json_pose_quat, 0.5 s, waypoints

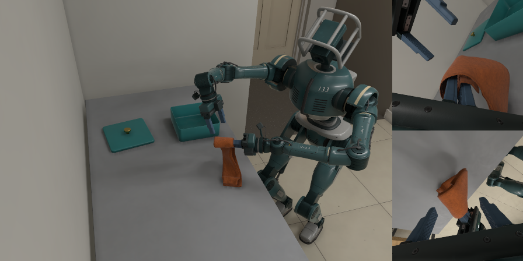R 575 -154 218, -9 34 -94, -97 -24 1, 81. L 573 -96 154, 52 -85 -14, -40 -10 -91, 4. Base. Camera 1512 687 1131, -56 -58 -60, -72 69 0
{"right": {"position": [0.575, -0.154, 0.218], "rotation": [0.106, -0.774, 0.608, 0.140], "gripper": 0.081}, "left": {"position": [0.573, -0.096, 0.154], "rotation": [0.047, -0.347, 0.670, -0.655], "gripper": 0.004}, "base": [0.000, 0.000, 0.000]}

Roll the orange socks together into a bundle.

{"left": {"position": [0.573, -0.097, 0.152], "rotation": [-0.287, -0.644, 0.418, -0.573], "gripper": 0.000}}
